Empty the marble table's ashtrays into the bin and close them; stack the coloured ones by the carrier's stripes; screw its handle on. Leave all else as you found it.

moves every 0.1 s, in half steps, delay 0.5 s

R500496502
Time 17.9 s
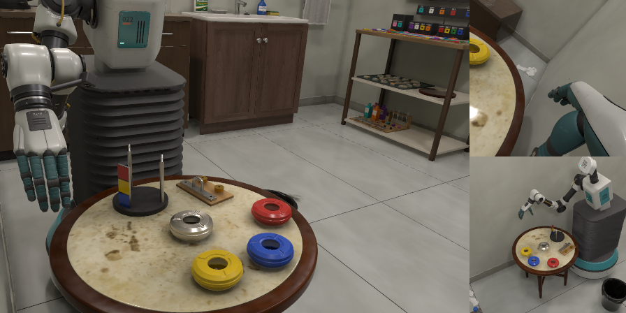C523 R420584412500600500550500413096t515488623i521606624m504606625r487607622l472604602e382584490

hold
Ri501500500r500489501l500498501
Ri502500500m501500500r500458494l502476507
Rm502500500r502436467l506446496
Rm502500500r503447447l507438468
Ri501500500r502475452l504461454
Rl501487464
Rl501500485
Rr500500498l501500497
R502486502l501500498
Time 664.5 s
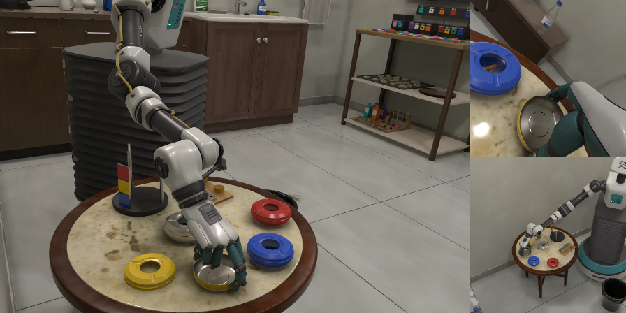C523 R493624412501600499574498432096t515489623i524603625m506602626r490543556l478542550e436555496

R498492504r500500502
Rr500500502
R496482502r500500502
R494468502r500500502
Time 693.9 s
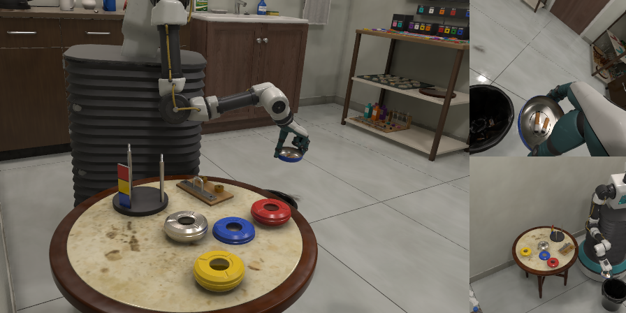C523 R549627580496600508586499551092t515493625i523600625m506600626r490543556l478542551e453586556

R482514548550512536500
R486510538548514538500
R486508532546516540500
R488506524544518540500
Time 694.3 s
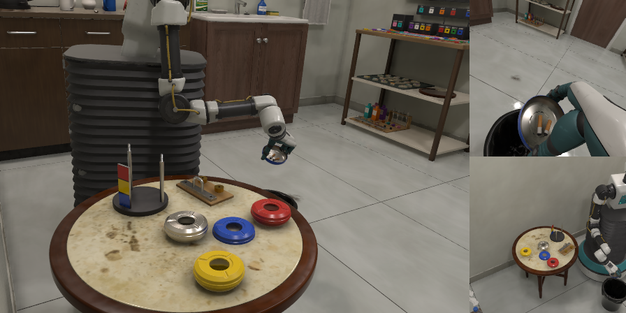C523 R541635597482592535580493559092t515493625i523600625m506600626r490543556l478542551e453586559

R490504520542518538500
R494502512542520538500
R496502508540520540500
R496502504540522540500
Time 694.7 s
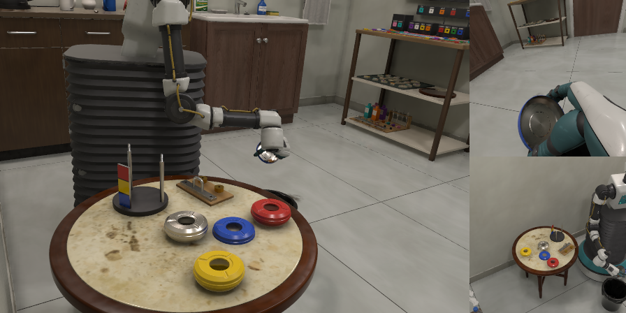C523 R536639610464563569586495550092t515493625i523600625m506600626r490543556l478542551e457585557

R496500502540522540500t500521503
R498498498540522538500
R498496496540522538500
R498496494542524538500
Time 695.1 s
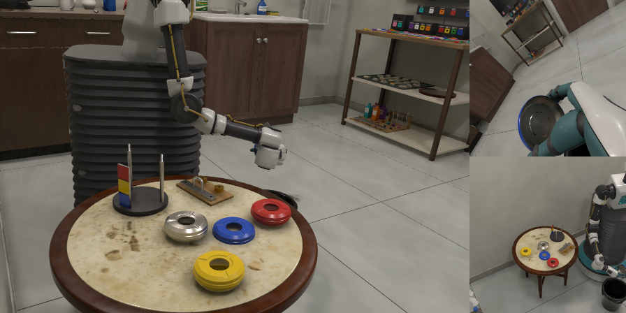C523 R534639614462528588592507538092t515493625i523600625m506600626r490543556l478542551e461585556

R502494494542524536500
R502494492544524536500
R500492492544522532500
R498492492538520528500
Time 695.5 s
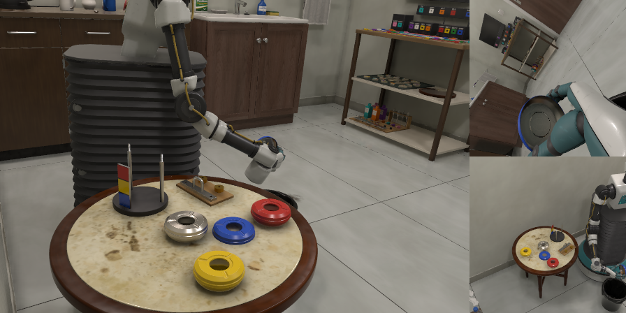C523 R535638614474491596593524528092t514493624i523600625m506599626r490543556l478542551e465584556

R498494494532518522500
R498496496518510514500
R500494500508504504500
Rt502520503m500490501
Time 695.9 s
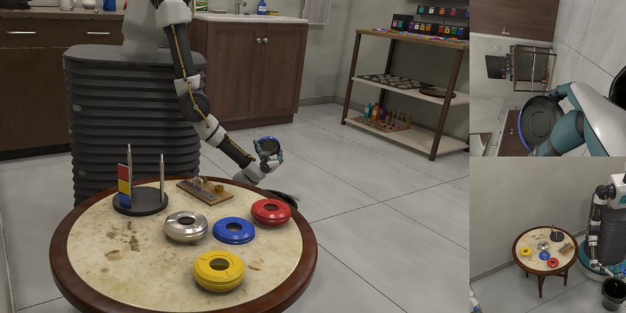C523 R536636612497457590589541522092t514493624i523600625m506599626r490543556l478542551e468583558

hold
hold
hold
hold
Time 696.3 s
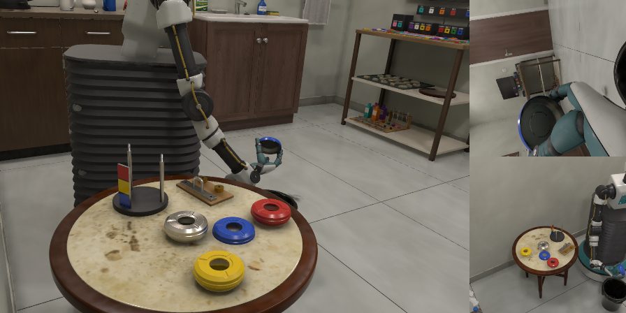C523 R537635611513442580585549522092t514493624i523600625m506599626r490543556l478542551e470583561

hold
R514492482484490494500
R530488464468478486500
R540484450456472480500
R542482448450472480500
R542478446446472478500
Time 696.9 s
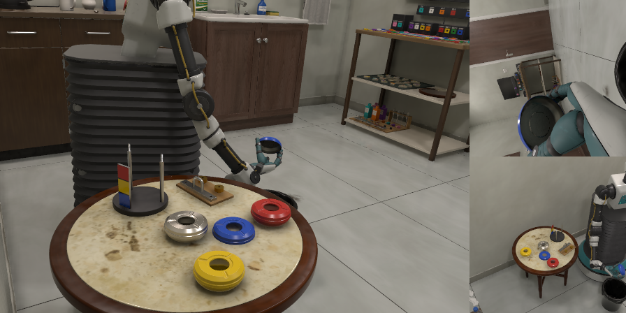C523 R537635611513441580585548522092t515492624i523599626m506599626r490543556l478542551e471583561

R542476448446474478500
R540476448446478478500t500521503
R538474448444480478500
R534472448442482478500
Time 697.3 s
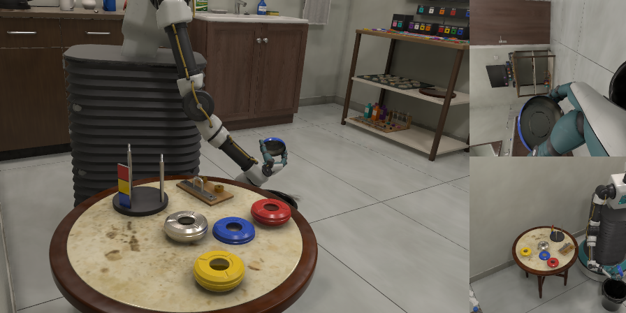C523 R541634605498457590586545524092t515492624i523599626m506599626r490543556l478542551e471582554

R532470450444486478500
R530468450442488478500
R528466452442488478500
R524464452442490478500
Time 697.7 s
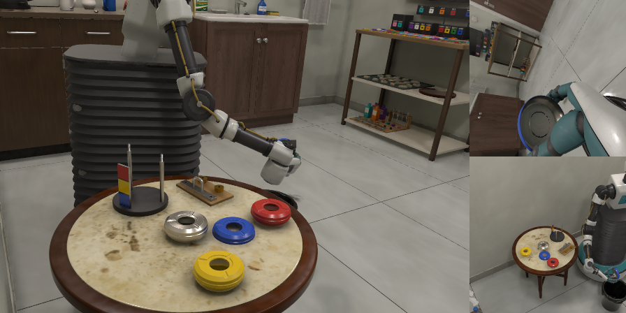C523 R549632594476496597588541523092t515492624i523599626m506599626r490543556l478542551e472579545

R522462452442494476500
R518462452444496476500
R516458450442498476500
R512458450442502476500
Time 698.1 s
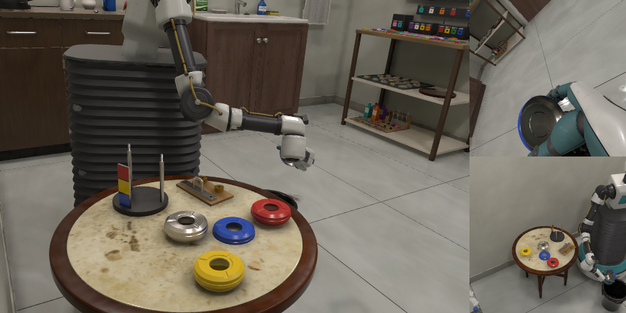C523 R555629584469534589591536518092t515493624i523599626m506599626r490543556l478542551e471577538

R510456452444504476500
R508454450444506478500
R506452450446508478500
R504458456452510482500
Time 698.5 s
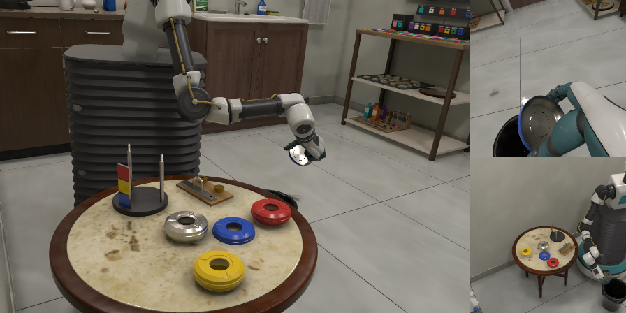C523 R561622571475575561596525509092t515493624i523599626m506599626r490543556l478542551e469577537

R502468466464508486500
R502480482478504492500
Rt499520503i500488502
hold
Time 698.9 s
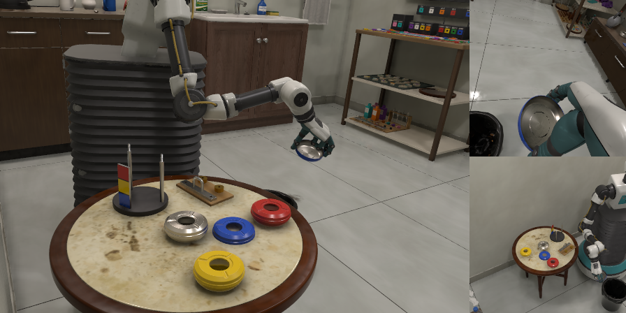C523 R565614559490596526599510499092t515493624i523599626m506599626r490543556l478542551e466579540

hold
hold
hold
R498498502
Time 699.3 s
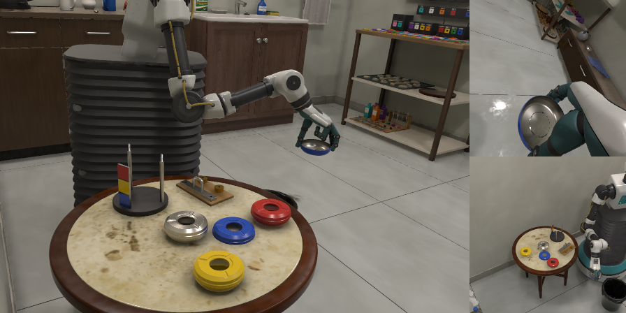C523 R566608551502600500600498492092t515493624i523599626m506599626r490543556l478542551e464581545

Rt502520503
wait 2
B500500497
B500500487
B500500473
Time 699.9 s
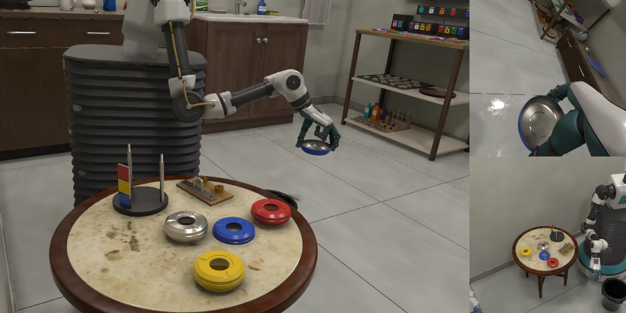C523 R566608551502600500600498492092t513493624i524599626m506599626r490543556l478542551e464582545

B500500458
B500500446
B500500436
R498496502i498487502 B500500429
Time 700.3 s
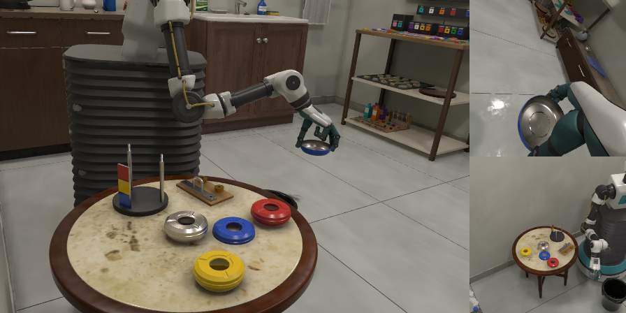C523 R566608550502600500600498492092t514493624i524599626m506599626r490543556l478542551e464582545

B500500425
B500500424
B500500428
B500500434
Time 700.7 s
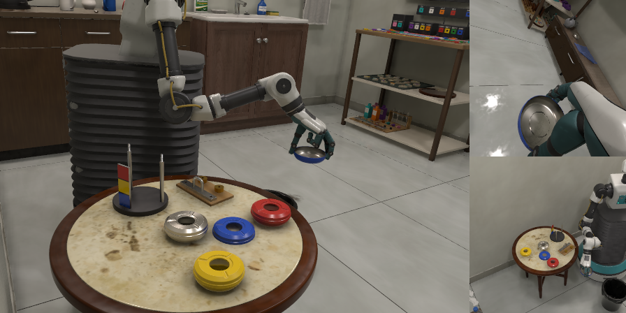C523 R557608531501600500598498479092t514493624i524599626m506599626r490543556l478542551e456582541

B500500441
B500500452
B500500466
B500500480
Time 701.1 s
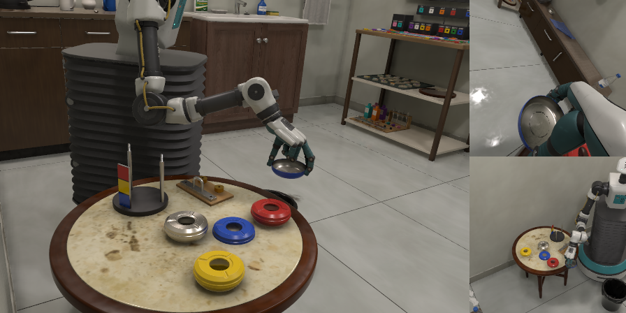C523 R536608503501600499591498458092t514493624i523599626m506599626r490543556l478542551e441582534

hold
hold
hold
hold
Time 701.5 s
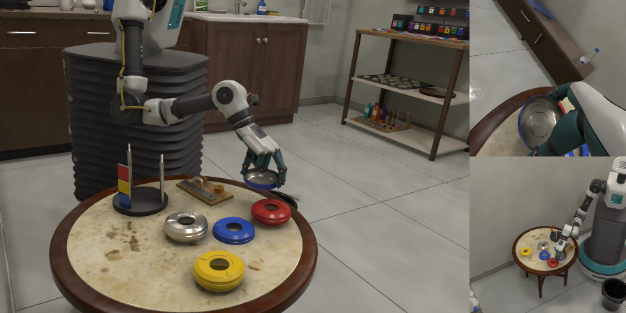C523 R517608485501600499583498444092t514493624i523599626m506599626r490543556l478542551e427582532

hold
R502496478500510500500
R504496454500520500500
R508496430500530500500
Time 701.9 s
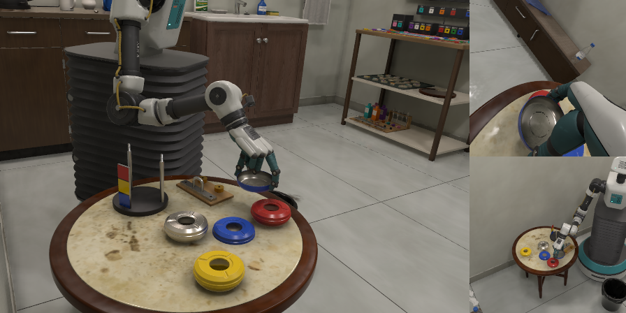C523 R514608483501600499581498442092t514493624i523599626m506599626r490543556l478542551e424582532

R508498418500536500500
R508500410498538500500
R508504410498538500500
R508512410498540500500
R510518410498540500500
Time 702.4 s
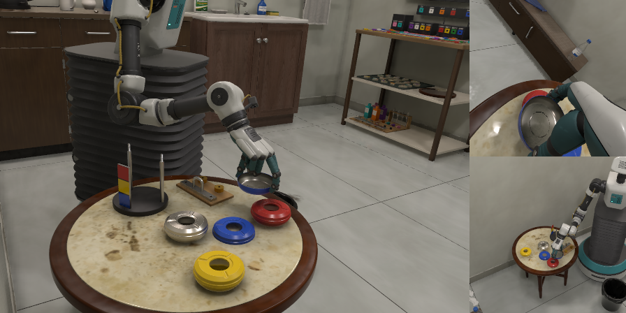C523 R515608479501600499577499436092t515493624i523599626m506599626r490543556l478542551e426581529

R508528410498540500500
R508532412498538500500
R508534422498534500500
R508528434498530500500
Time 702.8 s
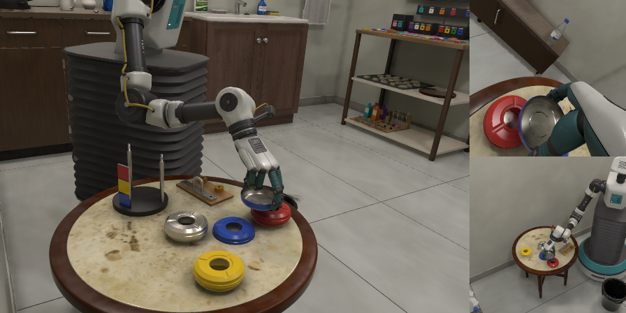C523 R516609463501600499561499421092t515493624i523599626m506599626r490543556l478542551e434577522

R506528452498522500500
R502528478
R500524496
R498510504
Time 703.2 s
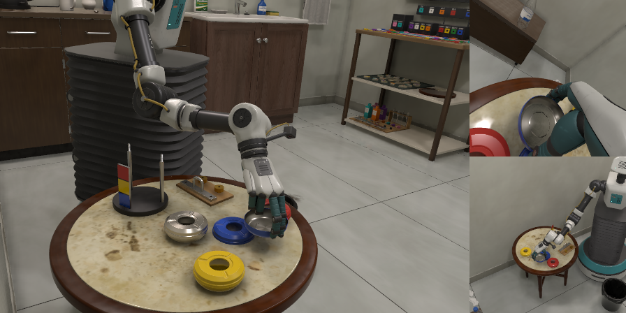C523 R519616441500600499533499406092t515493624i523599626m506599626r489543556l478542551e448570517

hold
R498496504
hold
Rt500516503i499489502m500493500
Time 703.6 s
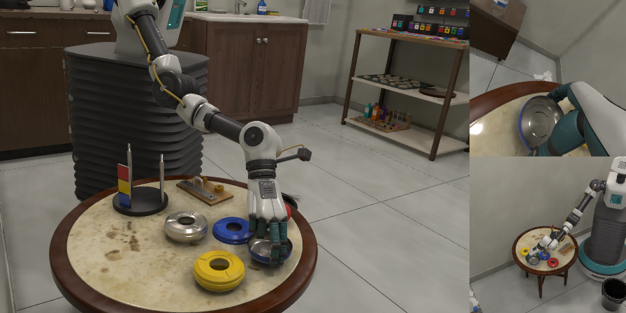C523 R520622431500600499518499402092t515493624i523599626m506599626r490543556l478542551e460562514

Rt500506501i500496501m500497500
Rt500499500i500501500m500501500
Rt500498499i500503500m500503500
Rt500497499i500504499m500505500
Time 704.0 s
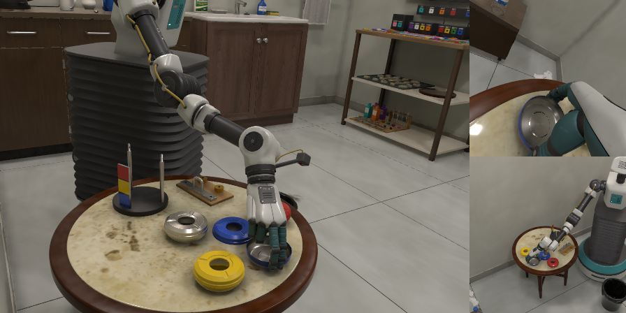C523 R520624431500600498518498402092t515493624i523599626m506599626r489543556l478542551e461562514

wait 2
Ri500503499
hold
Ri500505498
Ri500503499
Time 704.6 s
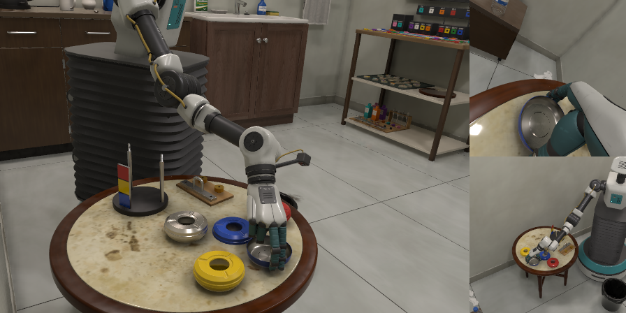C523 R520624431500600498518498402096t514490623i523603625m506602626r489543556l478542551e461561514

Ri500502499
hold
hold
hold
Ri500504499
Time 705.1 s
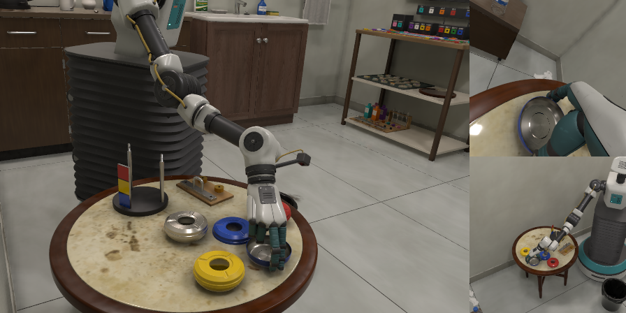C523 R520624431500600498518498402096t514488623i523603625m506604626r490543556l478542551e461562514

hold
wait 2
Ri500501500
hold
hold
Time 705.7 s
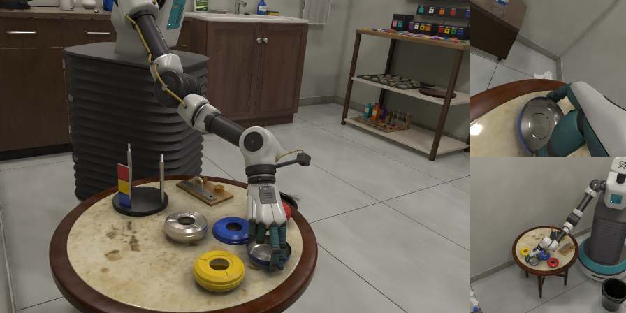C523 R520624431500600498518498402096t514488623i523602625m506604626r489543556l478542551e461561514

hold
Ri500499500
hold
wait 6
R498494502
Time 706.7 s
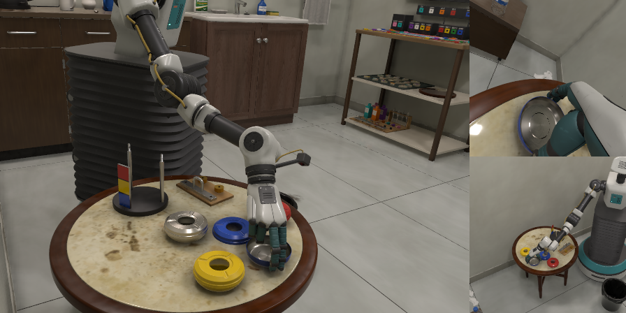C523 R520624431500600498518498402096t514488623i523604625m506604626r489543556l478542551e461561514

R498490502
R494476506500502500500
R488460514500504498500i500501500r500499501l500500501
R470464536498506500500i500502500m500501500r500498504l500498504
R452478558498510500500t501500500r500499503l500499503
R438488574500514500500i501500500m500502499r500498506l501498505
R434486580500514500500r500500504l501500503
R440488572500512500500r500500504l500500503
R454492556500510500500i500502499r500500502l500500502
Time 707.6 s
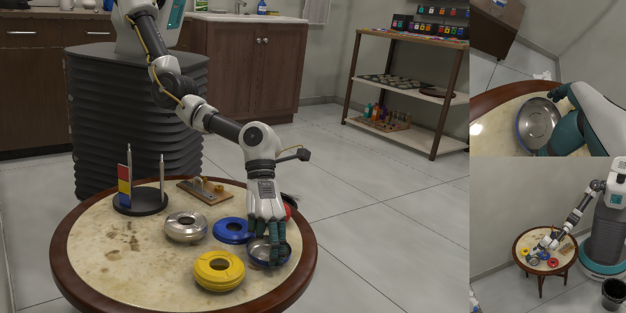C523 R519621432500600498517498401096t514488623i523604625m506604626r490543556l478542551e458564514

R474494532r500500502
R488496516r500500502l501500501
Rr500500502l501500501
hold
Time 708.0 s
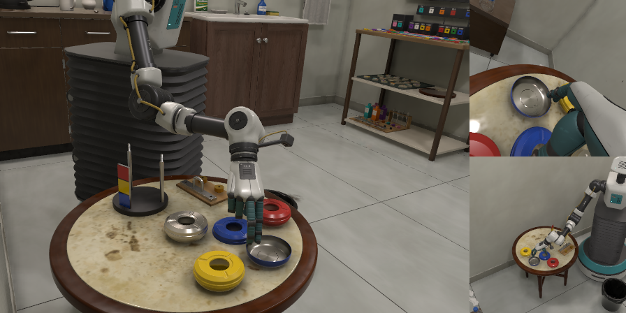C523 R508617445500600497508497400096t515488623i524604625m506606625r490541562l478540556e441574520

R500496500500502500500r500499501
Rl500499501
R500496502500500500500
hold
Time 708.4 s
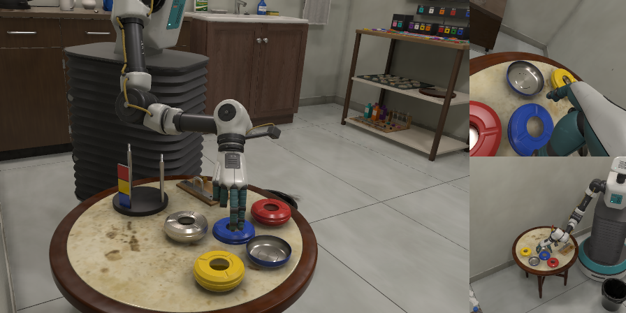C523 R502616453501600497504497400096t515488623i523602625m506606625r490541564l478540558e433578524

hold
hold
hold
hold
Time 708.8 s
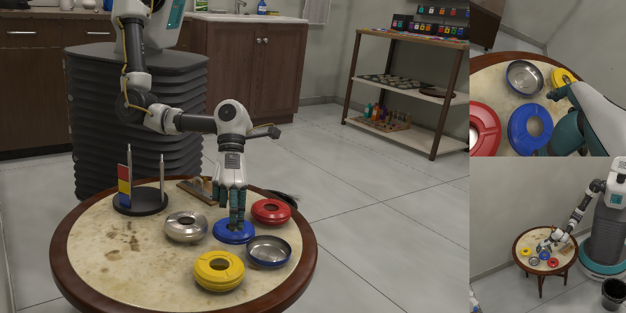C523 R502616453500600497503497400096t515488623i523602626m506606625r490540566l478539560e433578524

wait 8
R498512502
R498526502
R498534504
R500528502500500500500
R498524502
R500518502
R500510502
hold
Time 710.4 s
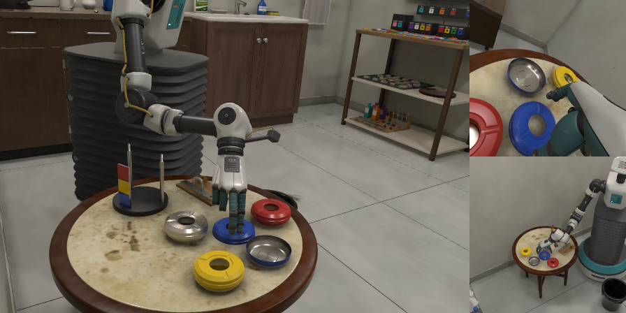C523 R501620453500600497504497400096t515488623i523602626m506606625r490540566l478539560e433578524

hold
R498496502
hold
hold
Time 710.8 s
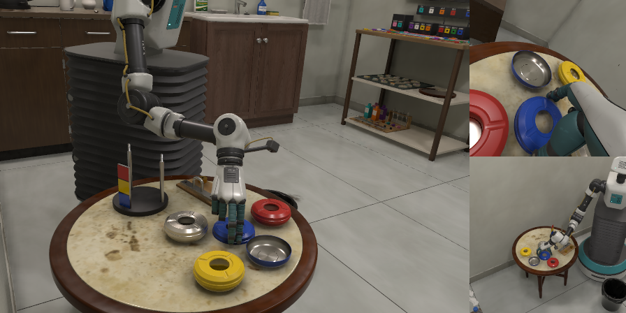C523 R501625453500600497504497400096t515488623i523602626m506606625r490540566l478539560e434579526

hold
R498494500
hold
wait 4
Rt500510502i500490500m500488500
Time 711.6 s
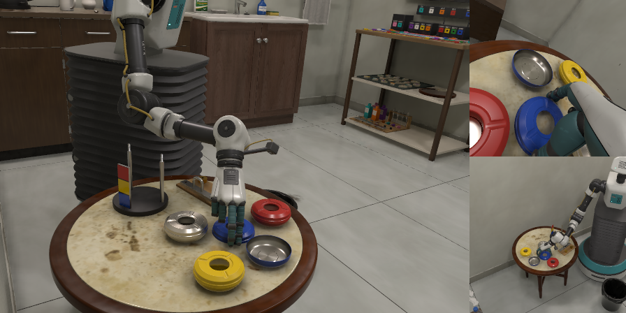C523 R501626453500600497504497400096t515488623i523602625m506606625r490540566l478539560e434579526

hold
Rt500509501m500488500
Rt500513503i500501501m500501501r500500499l501500499
Rt500522504i499498502m500498501r500500497l501501498
Rt501529503i499492503m500493501l501501497
Rt501524502i499488502m500488500r500500497
Rt501522502i499487503r500500497l501500498
R502490498r500500497l500500498
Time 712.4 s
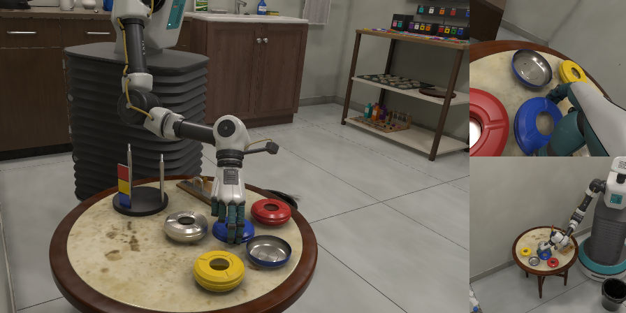C523 R501626453500600498504498400093t515489623i524597625m506598625r490540566l478539560e434579526

R504474494r500500497l500500498
R516456480502496500500r500500497l500500498
R530442462504492500500
R544440444506490500500r500501497l500501498
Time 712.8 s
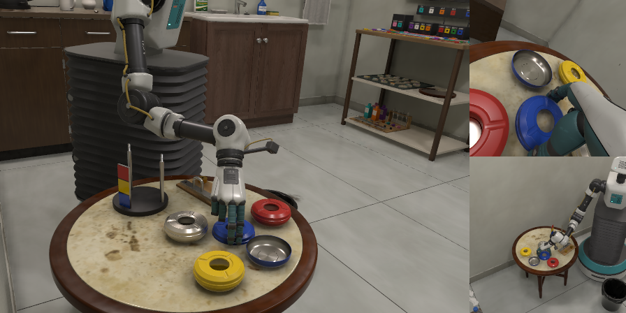C523 R501626453500600498504498400092t515495625i524602626m506602626r490540564l479540557e434578526

R552446436508490500500
R554458430508490500500
R554474432508488502500r500501499l500501498
R546484440506490502500
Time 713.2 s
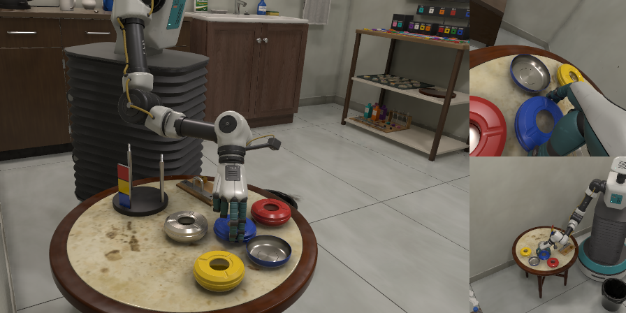C523 R503622451500600498505498400091t515494625i524600626m506601625r490540560l479540554e435577524

R534490458504492500500
R518494478r500501499
R506496492
hold
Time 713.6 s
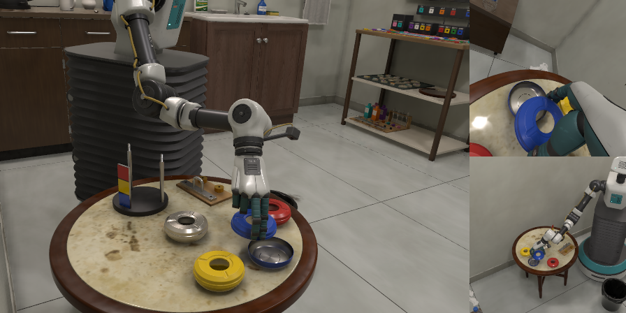C523 R513612438500600504512504401091t515494624i524600626m506601625r490541557l478541552e449568514

hold
hold
hold
hold
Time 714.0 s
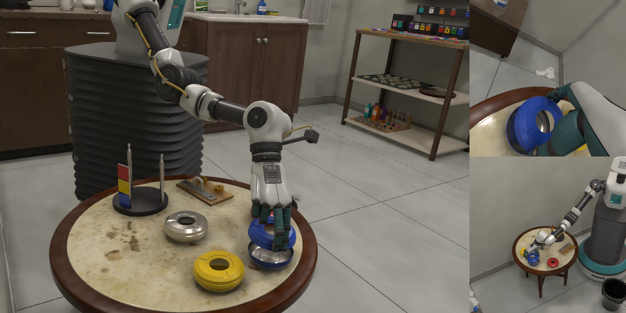C523 R520611428498600508518508402091t515494624i524600626m506601625r490542557l478541551e462556509

R498494504
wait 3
R498514502
R498532502
R498538502500500498500
R500528502
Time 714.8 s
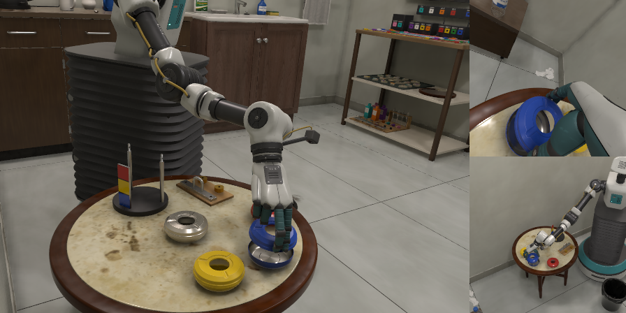C523 R521611428499600508517508402091t515494624i524600626m506601625r490542556l478541551e462556509

R498516508
R496506512
R494500516
R496496516498500500500t502522502i498488502r499501500
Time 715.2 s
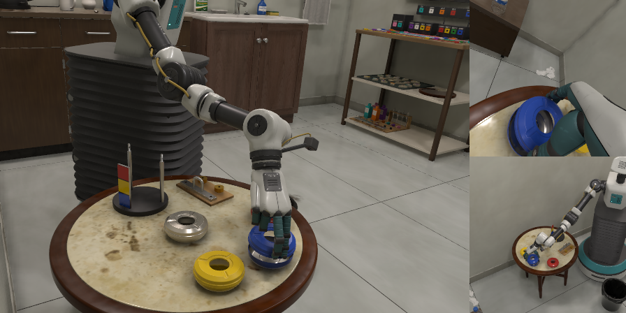C523 R521616428499600508517508402091t515494624i524600626m506601625r490542556l478541551e463555509

R496498514494500500500
R496502510488500498500
R496504508486500498500
R498502506488500498500
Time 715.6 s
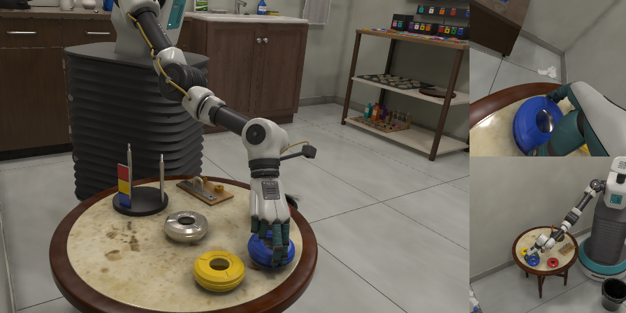C523 R520620429499600508517508402091t515494624i524600626m506601625r490542556l478541551e464556510

R500500504492500498500
Rt499522502m501489500
hold
hold
